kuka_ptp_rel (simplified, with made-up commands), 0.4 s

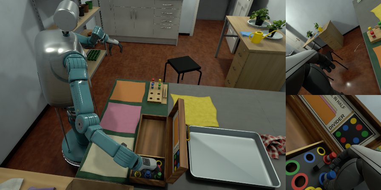R joints -5 48 69 60 58 -76 -50, 238 -767 71, 0 -1 -100, 95 -32 0, 28, tips 15 25 124, 21 68 125, 4 68 125. L joints 50 37 -38 144 32 -113 58, 426 173 227, 9 0 -100, -100 4 -9, 70, tips 15 -4 125, 21 -89 126, 4 -89 125. Torso joints 272. Base. Camera 32 -1121 927, 34 68 -66, 90 -44 0

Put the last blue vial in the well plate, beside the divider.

R: PTP_REL {A1 -1.56, A2 -0.28, A3 1.22, A4 7.37, A5 -0.45, A6 -3.96, A7 5.59}
R: GRIP(28.0)
L: PTP_REL {A1 -0.01, A2 0.01, A3 0.00, A4 -0.05, A5 0.00, A6 0.05, A7 -0.02}
L: GRIP(70.0)
